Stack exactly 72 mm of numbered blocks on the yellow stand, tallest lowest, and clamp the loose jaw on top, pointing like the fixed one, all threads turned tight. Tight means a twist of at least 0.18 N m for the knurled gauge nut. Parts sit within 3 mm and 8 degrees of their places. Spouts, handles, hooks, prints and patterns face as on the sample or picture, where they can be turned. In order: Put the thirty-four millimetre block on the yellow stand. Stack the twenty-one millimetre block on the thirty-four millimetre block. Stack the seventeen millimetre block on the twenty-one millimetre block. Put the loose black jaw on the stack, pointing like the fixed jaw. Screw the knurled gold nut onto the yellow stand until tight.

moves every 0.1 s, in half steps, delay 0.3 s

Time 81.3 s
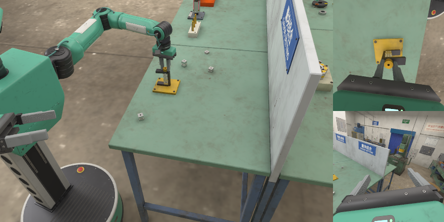C544 R427601352596506526526461412110e353673288 L485700537500600500416499554024e406647587

L495498496498608499500
L495498496500608500500
L495498496500602500500e504504500
L495498496500566500500
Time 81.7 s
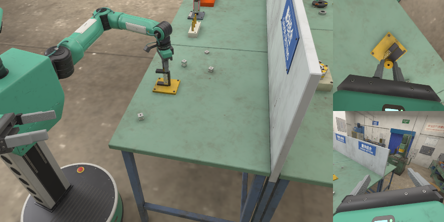C544 R427601352596506526526461412110e353673288 L485700537500600500487500599024e406647587

hold
L494498498500504500500
hold
hold
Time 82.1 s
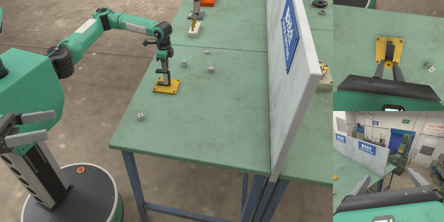C544 R427601352596506526526461412110e353673288 L485700537500600500535500594024e406648587

L494498498500500500511
hold
L496498499
hold
L500498500500492500500
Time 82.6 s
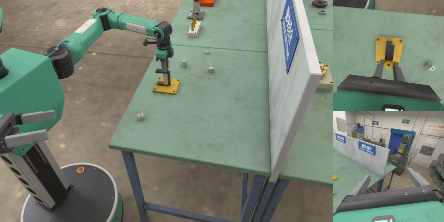C544 R427601352596506526526461412110e353673288 L485700537500600500535500594035e406648587

L498498499500454500500
L498498499498414499500
L496496499498392499500
L498496499500388500500
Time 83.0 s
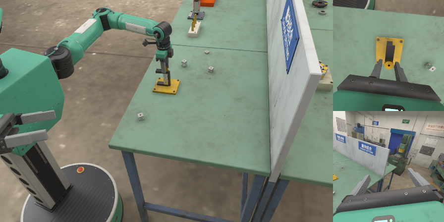C544 R427601352596506526526461412110e353673288 L485700537500600500531500595035e406648587

L498496499500388500500e506508500
L498498499500388500500
L498496499500388500500
L496498499500386500500
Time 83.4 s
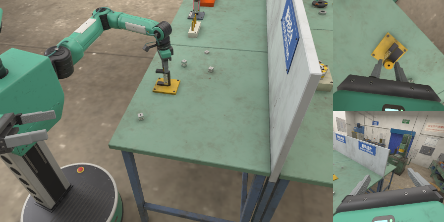C544 R427601352596506526526461412110e353673288 L485700537500600500457500590035e406648587

L496498499498388499500
L496498499498388499500
L497496501500386500500
L497496501500386500500
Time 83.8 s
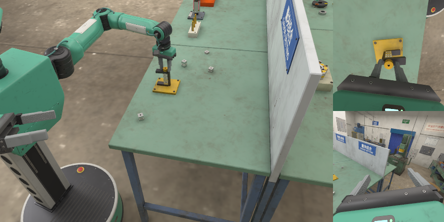C544 R427601352596506526526461412110e353673288 L485700537500600500405500531035e406648587

L498498499500388500500e506508500
L498498499500388500500
L498498499500388500500
L496498499500388500500
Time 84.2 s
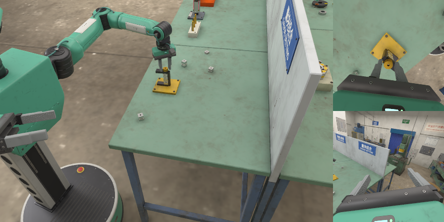C544 R427601352596506526526461412110e353673288 L485700537500600500412500453035e406648587

L496498499500388500500
L498496499500388500500
L498498499500388500500
L498498499500386500500
